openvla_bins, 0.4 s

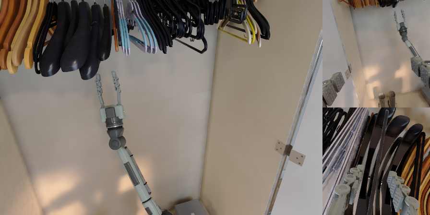R -205 -111 816, -18 -98 5, -98 18 -3, 46. L -239 325 199, -25 -37 89, 96 -20 19, 116. Camera 1640, -1 -89 -45

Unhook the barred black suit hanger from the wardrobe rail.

128 120 124 128 128 128 101 128 120 124 128 128 128 255
